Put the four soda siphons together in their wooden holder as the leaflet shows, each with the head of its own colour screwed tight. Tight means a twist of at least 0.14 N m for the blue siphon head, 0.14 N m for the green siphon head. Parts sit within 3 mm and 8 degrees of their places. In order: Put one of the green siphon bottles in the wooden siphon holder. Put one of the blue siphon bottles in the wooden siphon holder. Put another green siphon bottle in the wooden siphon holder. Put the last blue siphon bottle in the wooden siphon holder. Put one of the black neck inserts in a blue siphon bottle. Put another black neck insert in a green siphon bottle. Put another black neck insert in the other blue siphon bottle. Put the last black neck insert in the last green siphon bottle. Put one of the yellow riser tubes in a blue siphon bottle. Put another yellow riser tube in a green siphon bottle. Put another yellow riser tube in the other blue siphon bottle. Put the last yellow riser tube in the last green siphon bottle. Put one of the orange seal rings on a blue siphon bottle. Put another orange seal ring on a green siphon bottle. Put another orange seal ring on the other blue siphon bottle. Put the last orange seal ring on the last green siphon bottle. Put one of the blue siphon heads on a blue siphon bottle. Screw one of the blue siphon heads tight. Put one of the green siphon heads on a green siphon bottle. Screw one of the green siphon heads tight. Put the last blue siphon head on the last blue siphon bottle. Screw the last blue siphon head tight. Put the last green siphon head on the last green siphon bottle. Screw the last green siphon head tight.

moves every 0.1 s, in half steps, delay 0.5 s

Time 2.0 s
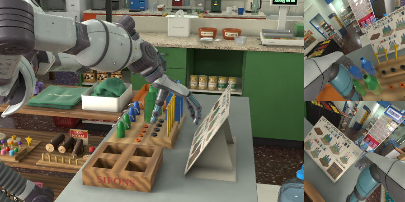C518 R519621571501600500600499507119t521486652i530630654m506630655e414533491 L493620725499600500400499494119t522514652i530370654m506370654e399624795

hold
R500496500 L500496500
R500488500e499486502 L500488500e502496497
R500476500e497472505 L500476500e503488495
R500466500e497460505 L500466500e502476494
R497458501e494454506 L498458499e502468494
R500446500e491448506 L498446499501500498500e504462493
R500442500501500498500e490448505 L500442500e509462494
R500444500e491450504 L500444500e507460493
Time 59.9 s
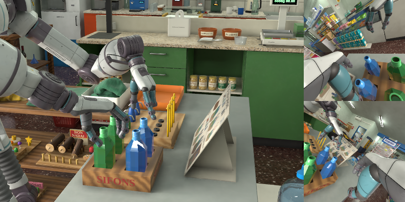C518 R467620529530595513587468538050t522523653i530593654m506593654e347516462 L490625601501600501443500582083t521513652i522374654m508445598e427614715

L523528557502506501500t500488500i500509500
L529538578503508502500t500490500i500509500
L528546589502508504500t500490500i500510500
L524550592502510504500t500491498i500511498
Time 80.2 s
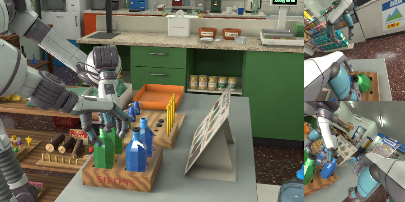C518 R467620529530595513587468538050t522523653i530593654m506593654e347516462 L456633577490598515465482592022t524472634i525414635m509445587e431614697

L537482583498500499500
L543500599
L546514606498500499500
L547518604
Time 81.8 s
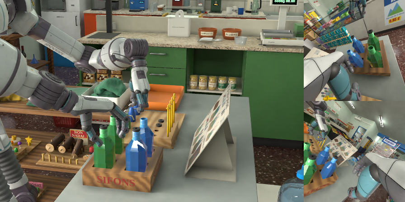C518 R467620529530595513587468538050t522523653i530593654m506593654e347516462 L484637638493599512464486592021t524471634i525413636m509446593e417609742

L543552592
L542556584499500497500
L540558564
L536554540499500497500
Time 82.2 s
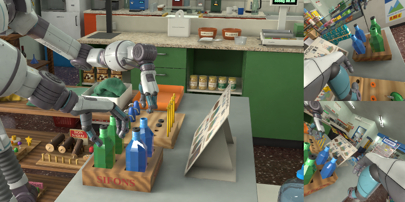C518 R467620529530595513587468538050t522523653i530593654m506593654e346516462 L493647659494599511463488592021t524471634i525413636m509446593e410607752

L525542516
L514530504
L506516499
hold
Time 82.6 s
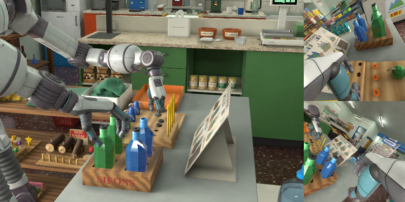C518 R467620529530595513587468538050t522523653i530593654m506593654e347516462 L502658677495599510464489592021t524471634i525413636m509446593e405606758

hold
hold
L500520500
L500536500
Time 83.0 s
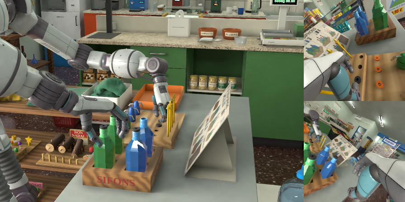C518 R467620529530595513587468538050t522523653i530593654m506593654e347516462 L507666680496599509464490593021t524471634i525413636m509446593e406608756

L498540499
L501526498500500500500
hold
hold
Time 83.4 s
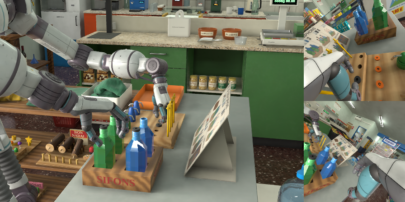C518 R467620529530595513587468538050t522523653i530593654m506593654e347516462 L507666680496599510463490593021t524471634i525413636m509446593e406608756

L499504502
hold
Lt500498499i500501500
Lt500495500i500504501
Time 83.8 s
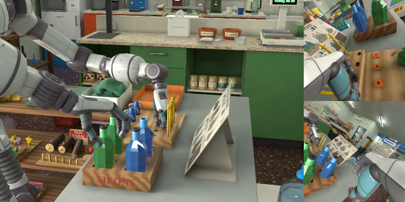C518 R467620529530595513587468538050t522523653i530593654m506593654e347516462 L507673680496599509464490593021t524471634i526414635m509446593e405611754

Lt500495500
Li501504501
Lt500498500i501505500
Lt500498500i501505500
Lt500498500i500505500
Lt500497500i500504501
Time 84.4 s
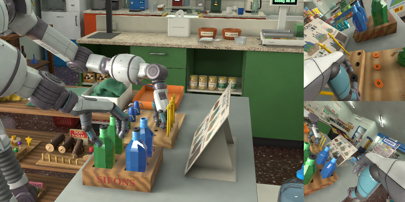C518 R467620529530595513587468538050t522523653i530593654m506593654e347516462 L507673680496600509463490593018t524469633i526415635m509446593e405611754

Lt500501499i499500500
Lt500499498i500502498m500500498
Lt500496498i501504498m500501496
Lt500496499i501503499
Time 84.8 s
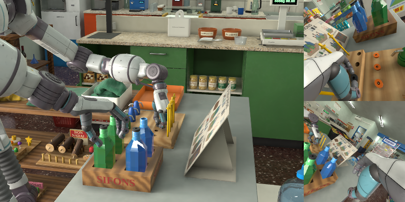C518 R467620529530595513587468538050t522523653i530593654m506593654e347516462 L507673680496600509463490593011t525465634i527421635m509446593e405611754

L499498502t500496499i501504499m500500496
L500484500t500497499i500503499m500500496
L500466500i500504499m500500496
L497452501t500496499i500505498m500500496
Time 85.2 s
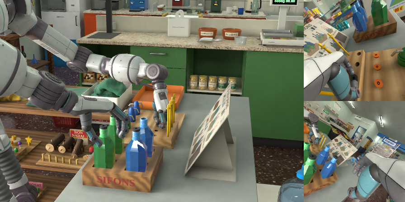C518 R467620529530595513587468538050t522523653i530593654m506593654e347516462 L507673680496599509463490593010t524465633i526423635m509445592e405611754

L491448499
L484438485t500494499i501506498m500499497
L477426469501500503500
L477420447t500494498m500499497
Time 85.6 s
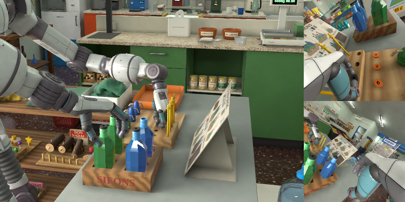C518 R467620529530595513587468538050t522523653i530593654m506593654e347516462 L507672680496599510463490592008t524463633i527423635m509446587e405611754

L483420430e535480487
L486422418501500503500
L487426416502500504500
L487432413
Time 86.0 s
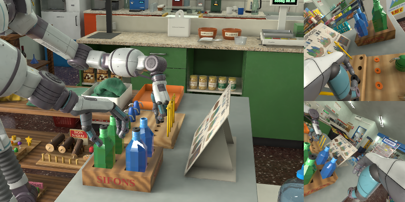C518 R467620529530595513587468538050t522523653i530593654m506593654e347516462 L505661679496599510463490592008t524464633i526424635m509446582e405608757

L488432411501500503500
L485436408501500503500
L486440403501500503500
L485448400
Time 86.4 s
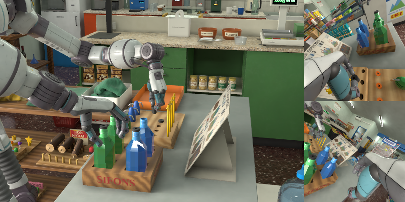C518 R467620529530595513587468538050t522523653i530593654m506593654e347516462 L501645666495599510463489592009t524463634i526424636m509445580e411604755

L486454399501500503500
L486460396
L484466395502500501500
L482476394502500501500
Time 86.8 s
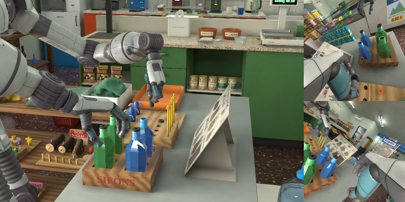C518 R467620529530595512587468538050t522523653i530593654m506593654e347516462 L498631647493599512464487592009t524463634i526424636m509445580e421601746

L483486397
L488508414
L490526437502500501500
L494534468
